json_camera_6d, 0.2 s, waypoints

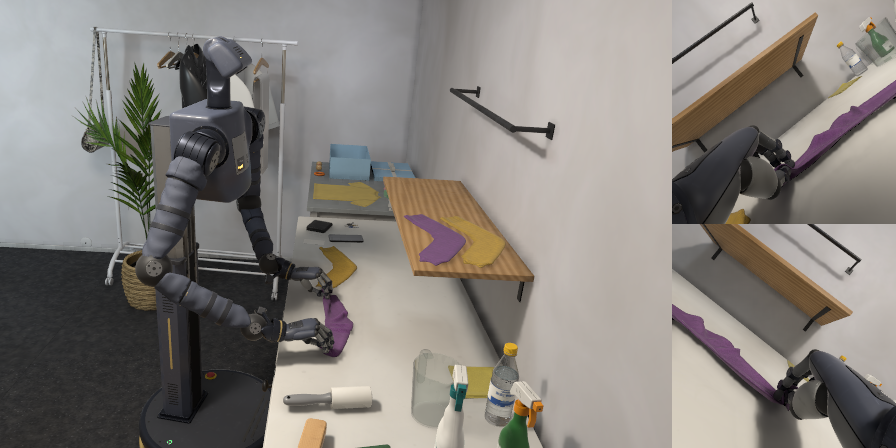R -36 354 1653, 58 71 40, 79 -61 -6, 0, tips 6 55 118, 21 44 122, 5 62 129, -13 49 122, -28 51 109. L -37 246 1940, 58 80 17, -79 50 35, 0, tips 14 -47 121, 24 -55 125, 4 -56 125, -13 -51 122, -27 -52 109. Base. Camera 1042, 6 -93 -35
{"right": {"position": [-0.036, 0.354, 1.653], "rotation": [-0.200, -0.353, 0.914, 0.788, -0.612, -0.063], "gripper": 0.000, "thumb": [0.006, 0.055, 0.118], "index": [0.021, 0.044, 0.122], "middle": [0.005, 0.062, 0.129], "ring": [-0.013, 0.049, 0.122], "little": [-0.028, 0.051, 0.109]}, "left": {"position": [-0.037, 0.246, 1.940], "rotation": [-0.198, 0.335, -0.921, -0.790, 0.501, 0.352], "gripper": 0.000, "thumb": [0.014, -0.047, 0.121], "index": [0.024, -0.055, 0.125], "middle": [0.004, -0.056, 0.125], "ring": [-0.013, -0.051, 0.122], "little": [-0.027, -0.052, 0.109]}, "base": [0.000, 0.000, 0.000]}

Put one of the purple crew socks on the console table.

{"right": {"position": [-0.036, 0.352, 1.654], "rotation": [-0.201, -0.353, 0.914, 0.790, -0.609, -0.062], "gripper": 0.000, "thumb": [0.018, 0.073, 0.108], "index": [0.020, 0.037, 0.118], "middle": [0.004, 0.046, 0.120], "ring": [-0.013, 0.049, 0.122], "little": [-0.028, 0.051, 0.109]}, "left": {"position": [-0.037, 0.246, 1.940], "rotation": [-0.198, 0.335, -0.921, -0.794, 0.496, 0.352], "gripper": 0.000, "thumb": [0.020, -0.070, 0.108], "index": [0.020, -0.038, 0.117], "middle": [0.005, -0.047, 0.120], "ring": [-0.013, -0.051, 0.122], "little": [-0.027, -0.054, 0.109]}, "base": [0.000, 0.000, 0.000]}
